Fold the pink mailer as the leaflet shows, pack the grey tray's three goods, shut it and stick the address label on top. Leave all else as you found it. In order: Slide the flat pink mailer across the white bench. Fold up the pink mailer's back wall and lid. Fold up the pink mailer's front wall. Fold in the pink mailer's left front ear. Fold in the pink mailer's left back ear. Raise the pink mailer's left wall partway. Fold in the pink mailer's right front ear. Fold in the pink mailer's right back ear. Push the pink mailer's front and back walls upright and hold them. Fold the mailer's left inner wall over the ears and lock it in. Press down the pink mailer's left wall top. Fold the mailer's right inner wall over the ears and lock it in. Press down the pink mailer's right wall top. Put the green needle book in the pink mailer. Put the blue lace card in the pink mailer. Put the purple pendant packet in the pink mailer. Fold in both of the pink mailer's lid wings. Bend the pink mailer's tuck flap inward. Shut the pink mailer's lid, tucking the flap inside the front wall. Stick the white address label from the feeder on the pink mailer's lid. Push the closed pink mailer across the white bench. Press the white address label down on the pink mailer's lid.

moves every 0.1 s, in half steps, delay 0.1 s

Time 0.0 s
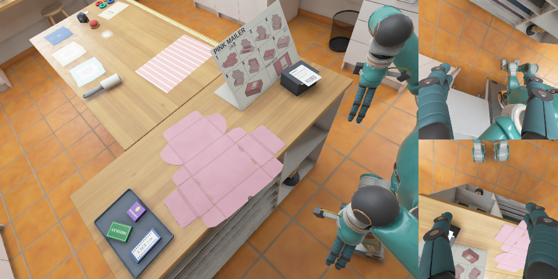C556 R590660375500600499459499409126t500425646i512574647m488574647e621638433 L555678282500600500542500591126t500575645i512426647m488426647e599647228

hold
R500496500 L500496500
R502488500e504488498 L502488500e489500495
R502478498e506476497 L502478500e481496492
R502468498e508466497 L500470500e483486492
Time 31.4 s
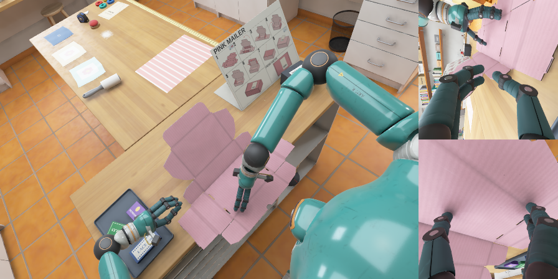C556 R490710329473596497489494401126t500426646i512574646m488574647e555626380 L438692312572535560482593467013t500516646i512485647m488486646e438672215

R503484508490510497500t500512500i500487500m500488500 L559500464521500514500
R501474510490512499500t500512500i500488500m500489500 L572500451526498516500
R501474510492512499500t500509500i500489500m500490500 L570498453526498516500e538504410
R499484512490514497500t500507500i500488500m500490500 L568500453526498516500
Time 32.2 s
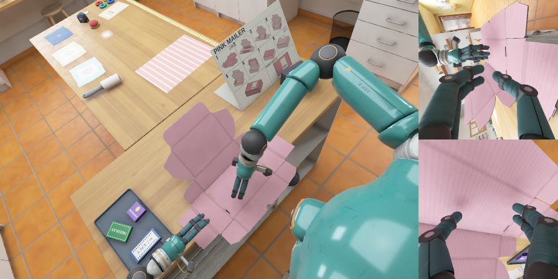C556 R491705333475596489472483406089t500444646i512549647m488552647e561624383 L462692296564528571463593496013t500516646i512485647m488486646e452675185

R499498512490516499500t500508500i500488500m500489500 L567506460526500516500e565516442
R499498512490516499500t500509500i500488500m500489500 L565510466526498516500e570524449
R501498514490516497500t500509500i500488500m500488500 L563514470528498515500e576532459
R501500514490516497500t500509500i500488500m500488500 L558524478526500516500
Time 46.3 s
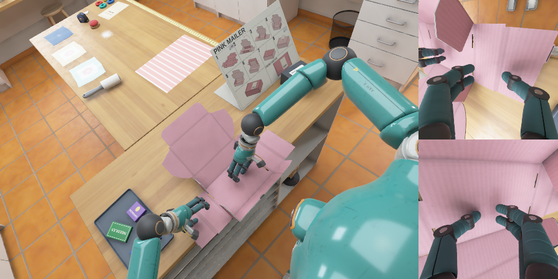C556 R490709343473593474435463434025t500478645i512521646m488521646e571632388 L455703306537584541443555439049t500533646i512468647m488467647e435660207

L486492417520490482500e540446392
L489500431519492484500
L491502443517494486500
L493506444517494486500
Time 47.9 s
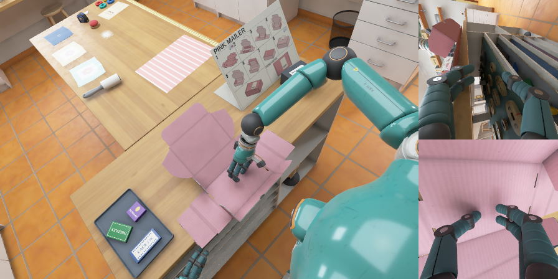C556 R490709343473593474435463434025t500478645i512521646m488521646e571632388 L454730279549525583487597479048t500533646i512468647m488467647e470688176

Rt500492502 L503434508489500507500e470440475
L493420507481502512500
L493414515473506517500
L494412523470508519500
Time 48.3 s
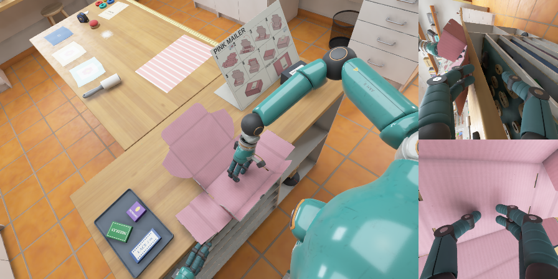C556 R490709343473593474435463434025t500479645i512521646m488521646e571632388 L457718282548535580482594470048t500533646i512468647m488468647e464677172

L499412534470510519500e423380531
L507414550472512519500e424390551
L512422561475514516500i500498500e434434568
L516436567477516516500e444490584
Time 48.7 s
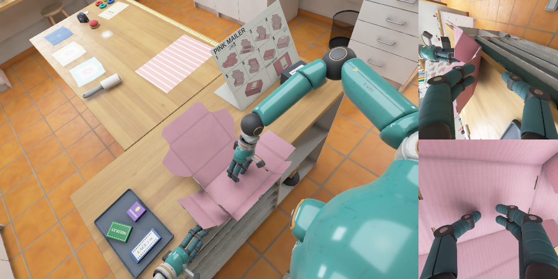C556 R490709343473593474435463434025t500479645i512521646m488521646e571632388 L458700289547558567466581453047t500533646i512469647m488468647e448653178

L523450572479518516500e451542599
L534470579485520513500i500498500e457560617
L544490584491518509500i500498500
L556510585i500498500
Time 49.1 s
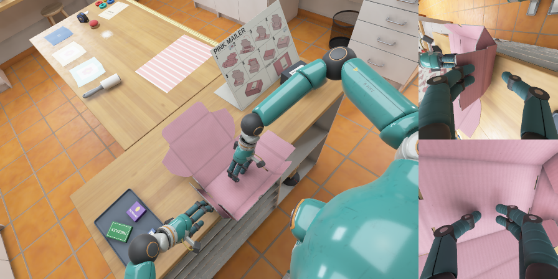C556 R490709343473593474435463434025t500479645i512521646m488521646e571632388 L463689303547572551450569448048t500533646i512468647m488468647e438657199

L544516564
L501508514500500500500i500497500
L459496468
Rt500491503 L438490443
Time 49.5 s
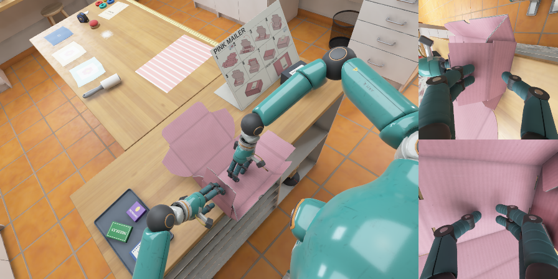C556 R490709343473593474435462434024t500479645i512521646m488521646e571632388 L470691315548574547447567449048t500533646i512468646m488468647e435663214

L436490438
L438498440
L442500443498500500500i500501500
L445490447496500502500
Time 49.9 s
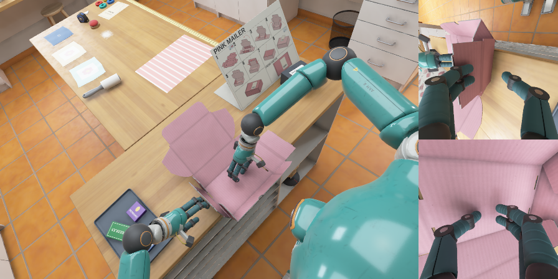C556 R490709343473593474435462434025t500479645i512521646m488521646e571632388 L457690302548574547447567449049t500533646i512466646m488468647e437657201

L456466458493500507500
L476434478487500513500
Rt500491502 L491424495485500513500
L498454502
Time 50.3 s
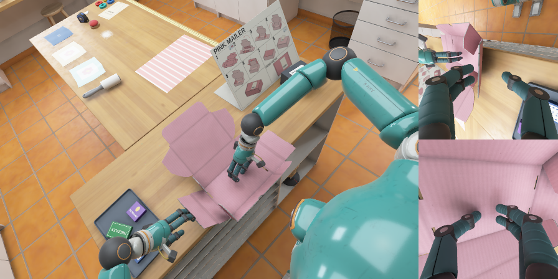C556 R490709343473593474435463434025t500479645i512521646m488521646e571632388 L448682293544579544444562445049t500533646i512467646m488468647e438648195

hold
L500500500500500500500
Rt500490503
hold
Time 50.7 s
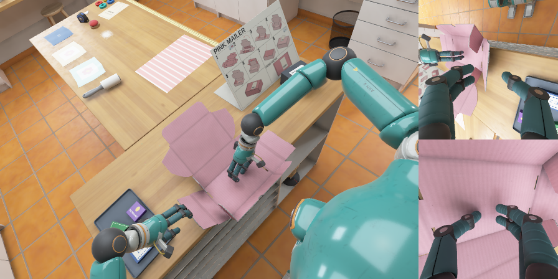C556 R490709343473593474435462434025t500479645i512521646m488521646e571632388 L448676293541582541442558443049t500533646i512467646m488468647e436645197

hold
hold
L500502502
hold
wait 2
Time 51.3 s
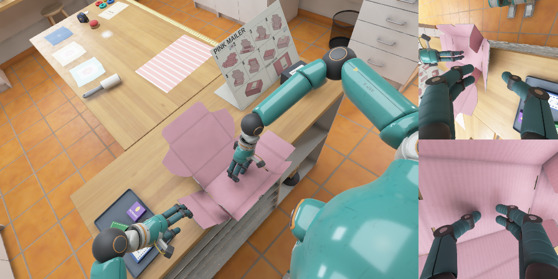C556 R490709343473593474435462434025t500478645i512521646m488521646e571632388 L448677294541582541442558443049t500533646i512467646m488468647e436645197

R524482504498502500500t500501502i500496500m500495500 L527496536496502504500t500493500i500506500m500507500
R545450512496504502500t500503501 L557492573493502507500t500495500i500505500m500504500
R552426519494504505500t500507499i500495500m500495500 L573488592491502509500t500493498i500505499m500505499
R554424517494504505500t500504499i500499500m500499500 L572490588491502509500t500497500i500502500m500503500e477510617
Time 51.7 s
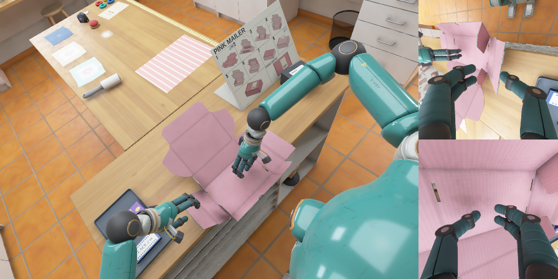C556 R496702345471592473434461436022t500479647i512518646m488517647e577629389 L456676303539584537439554442040t500528646i512471646m488472647e433648206

R555428513494504505500t500508497i500496499m500496499 L570492584493502509500t500495500i500504500m500505500
R561434508494502503500t500503500i500498500m500498500 L568496584493502509500
R570450499494502503500t500505498i500497499m500496499e584468496 L564518582493502509500t500497500i500504500m500505500
R578468493494500505500t500499501i500499501m500500501e585474490 L559542577493502509500i500504500m500503500
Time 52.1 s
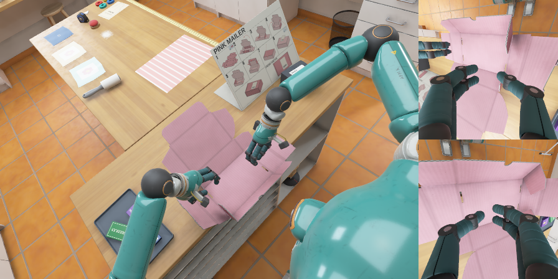C556 R509687347468590471434456439012t500485645i512515646m488514646e594621391 L471674321533589531435546440031t500524645i512475646m488476646e430649233

R583484484494500505500 L552564565495500507500t500494498i500504499m500504499
R586492478494500505500 L544576558497500506500t500486495i500509497m500509497
R590502475492498501500 L537588549496500504500t500498500i500501500m500501500
R588508478490496499500 L528588538496500504500t500504502i500500501m500498501
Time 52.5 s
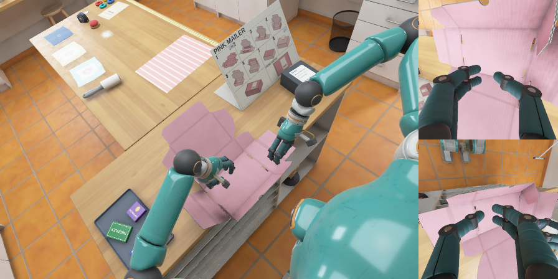C556 R527684344465588468436452441013t500484645i512515647m488515647e614617388 L481689335529592527432540438016t500515643i512481645m488483645e434655252

R581518480484492496500 L516590519t500508503
R571532485480490496500 L504586504
R552554495484494500500 L500562498
R532576503492498505500 L500532500
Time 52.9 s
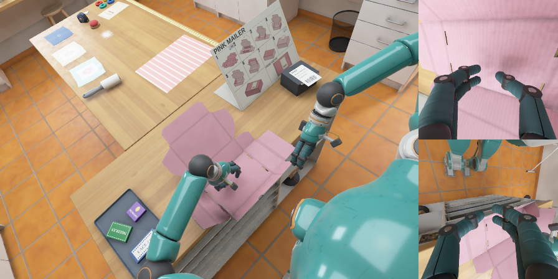C556 R543689340468584456438446443013t500484646i512514647m488515647e631618382 L484707339528593525432538437025t500522645i512479646m488479646e438665256

R521588510501504508500 L500516500
R515586511507506507500 L500516500
R509554507507504505500 Lt500503501
Lt500504502
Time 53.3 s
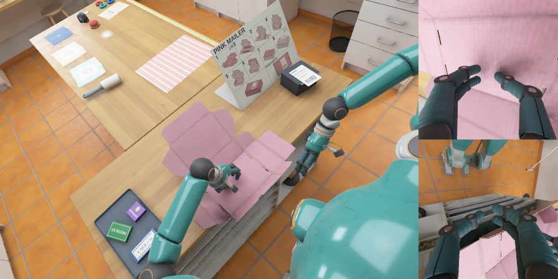C556 R548706342463582457439444444013t500484646i512514647m488515647e634624382 L484709339527593526432538437022t500519644i512479646m488479646e439666255

Lt500506503
L502510500t500508503
Lt500509503
Lt500510504
R498500502 Lt500511504
R496500502500502500500 Lt500512504
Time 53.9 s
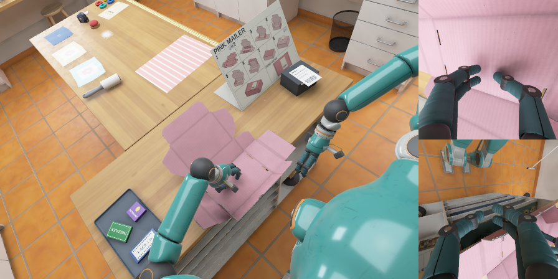C556 R548707342462583458439444444013t500484646i512514647m488515647e635625382 L484709339527593526432538437021t500518644i512479646m488479646e439667255

Lt500513504
R498500502
R500500502 Lt500514504
Lt500515504
R486500517502500500500e489494507
R458500544508504501500 Lt500516504
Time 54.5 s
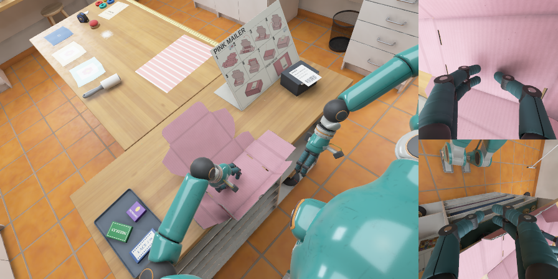C556 R547707342462583459439444444013t500484646i512514647m488515647e635625382 L484709339527593526432538437023t500519644i512479646m488479646e439667255

R439500560508504501500 Lt500516504
R437500558504502502500
R436498544502502500500 Lt500517504
R432496528504502498500m500500499
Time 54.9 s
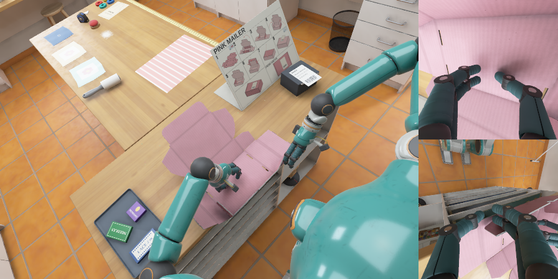C556 R537707353460584463439445443013t500484646i512514647m488515647e627626386 L484709339527592526432538438024t500520645i512479646m488479646e438667256

R429496509504500496500 Lt500517504
R431496490506500495500 L498516496
R437498476507500493500e421498513
R446502463509500491500m500502501 Lt500517504
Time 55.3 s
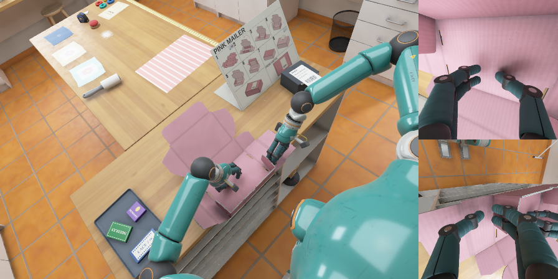C556 R523706355462586465437448442012t500484646i512514647m488513646e613629390 L484708339527592526432538438025t500521645i512479646m488479646e438667256

R460504456509500491500i500502500
R474508456507500491500
R486504461505500493500
R497504466i500503501
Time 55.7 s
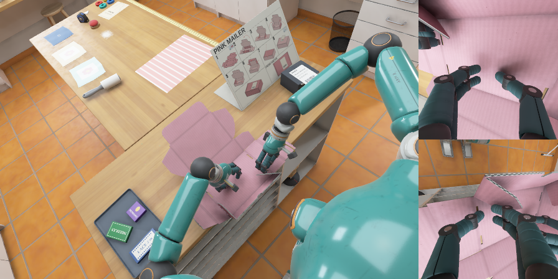C556 R514707347468590470434456439012t500484646i512513646m488515647e597628392 L484708339528592526432538438025t500521645i512479646m488479646e439666256

R501502486
R501500516498500502500
R506496540496500504500i500502500
R515492551495500507500
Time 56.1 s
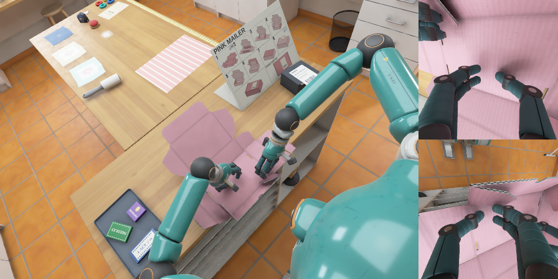C556 R514707344469590471434457439014t500484646i512515647m488515647e595629392 L484708339528592526432538438025t500521645i512479646m488479646e439666256

R521488554495500507500
R525490554493500507500i500499500 Lt500516503
R522492566493500507500
R516494589495500507500
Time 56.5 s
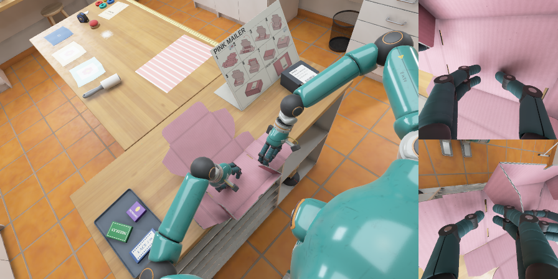C556 R518705355464587467436451441014t500484646i512516647m488515647e607628391 L484708339528592526432538438025t500521645i512479646m488479646e439666256

R509496596494500505500e528502495
R500502582496500504500e508504499
R495504571
R492504565
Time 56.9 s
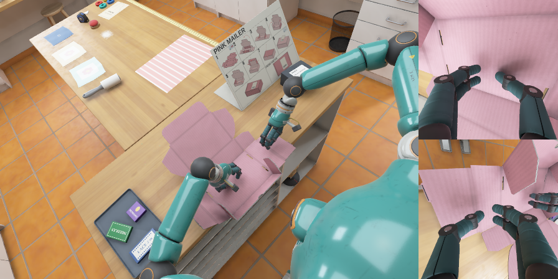C556 R520704373461584463438446443014t500484646i512515647m488515647e613629390 L484708339528592526432538438025t500521645i512479646m488479646e439666256

R483504574500500500500 Lt500516504
R466508588
R456510585
R454510565e440520506
